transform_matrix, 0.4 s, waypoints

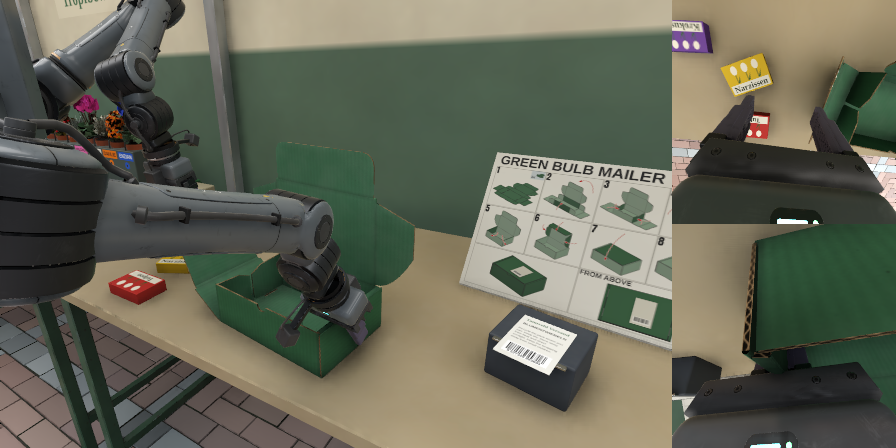R 570 -251 31, 41 29 -86, -56 83 0, 13. L 310 95 166, 16 12 -98, 62 -79 1, 80. Base. Camera 374 -795 458, 28 89 -37, 95 -31 -3
right matrix: -0.715 -0.564 0.412 0.570 -0.486 0.826 0.286 -0.251 -0.502 0.004 -0.865 0.031; gripper: 0.013
left matrix: 0.769 0.618 0.162 0.310 0.607 -0.786 0.118 0.095 0.200 0.007 -0.980 0.166; gripper: 0.080
base: 0.000 0.000 0.000

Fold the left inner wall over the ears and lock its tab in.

right matrix: -0.701 -0.568 0.431 0.569 -0.477 0.823 0.308 -0.250 -0.529 0.010 -0.848 0.022; gripper: 0.006
left matrix: 0.807 0.565 0.170 0.304 0.552 -0.825 0.121 0.102 0.209 -0.004 -0.978 0.165
